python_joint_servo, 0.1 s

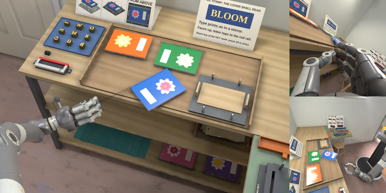R joints -46 100 -19 53 131 -96 57, 745 150 22, 68 -72 9, -65 -54 53, 9, tips 0 -18 176, 30 7 177, 0 14 179, -30 5 176. Torso joints 823. Base. Camera -32 -344 1303, 56 19 -81, 32 -95 -1
arm.servo_j([-0.795, 1.737, -0.339, 0.918, 2.279, -1.683, 1.000])
arm.gripper.move(0.009)
arm.move_thumb(0.000, -0.018, 0.176)
arm.move_index(0.030, 0.007, 0.177)
arm.move_middle(0.000, 0.014, 0.179)
arm.move_ring(-0.030, 0.005, 0.176)
torso.move(0.823)
base.move(0.000, 0.000, 0.000)

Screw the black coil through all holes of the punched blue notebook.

arm.servo_j([-0.795, 1.740, -0.341, 0.920, 2.269, -1.675, 1.004])
arm.gripper.move(0.000)
arm.move_thumb(0.000, -0.013, 0.175)
arm.move_middle(0.000, 0.006, 0.176)
arm.move_ring(-0.030, 0.006, 0.176)
